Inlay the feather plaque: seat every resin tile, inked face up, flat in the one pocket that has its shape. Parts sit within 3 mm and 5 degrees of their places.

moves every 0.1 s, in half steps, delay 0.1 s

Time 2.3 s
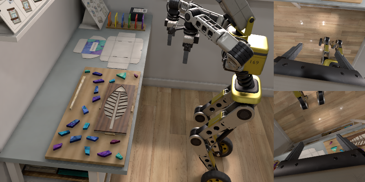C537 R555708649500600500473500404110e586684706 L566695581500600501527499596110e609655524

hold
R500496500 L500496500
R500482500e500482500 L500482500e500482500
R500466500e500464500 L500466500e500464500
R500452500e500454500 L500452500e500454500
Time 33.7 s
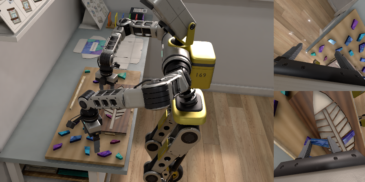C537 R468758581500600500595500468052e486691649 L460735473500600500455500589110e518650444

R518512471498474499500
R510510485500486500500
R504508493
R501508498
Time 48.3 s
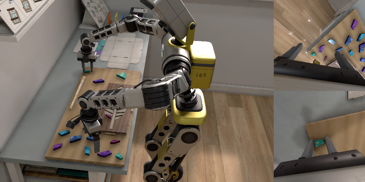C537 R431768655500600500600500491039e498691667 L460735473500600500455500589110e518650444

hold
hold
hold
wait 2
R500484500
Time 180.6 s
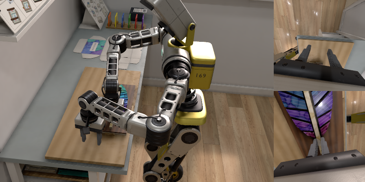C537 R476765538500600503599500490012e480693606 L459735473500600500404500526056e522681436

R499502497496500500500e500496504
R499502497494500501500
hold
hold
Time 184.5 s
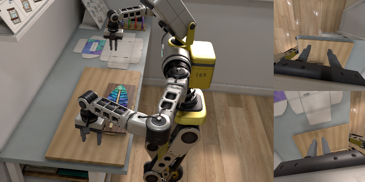C537 R470735668500600500599500490017e539678691 L459735473500600500404500526056e522680436

hold
hold
hold
hold
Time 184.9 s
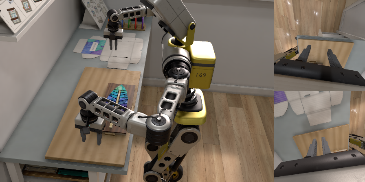C537 R470735668500600500599500490017e539678691 L459735473500600500404500526056e522680436

hold
hold
hold
hold
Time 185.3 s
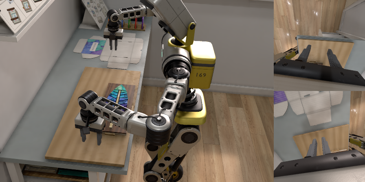C537 R470735668500600500599500490017e539678691 L459735473500600500404500526056e522680436

done
